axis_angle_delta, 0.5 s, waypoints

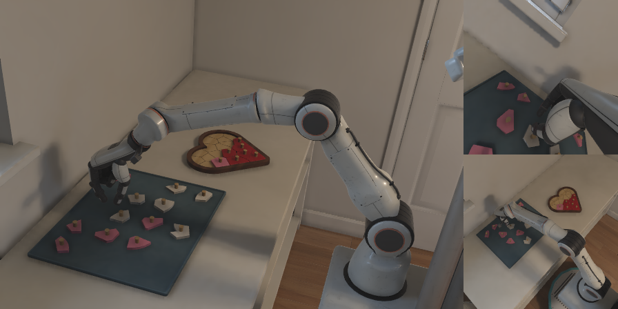R 817 82 873, -1 1 -100, 100 8 -1, 5, tips 21 47 177, 23 86 178, 9 61 105, -14 57 94, -30 56 84. Base. Camera 157 1191 1775, 24 -83 -50, -95 -31 7

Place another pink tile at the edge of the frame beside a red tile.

position: 6.6 15.4 -1.6; rotation: -0.03 -0.02 -1.00 9.8; gripper: 0.5; thumb: -0.1 0.1 0.0; index: 0.0 0.0 0.0; middle: 0.0 0.0 0.0; ring: 0.0 0.0 0.0; little: 0.0 0.0 0.0
base: 0.0 0.0 0.0
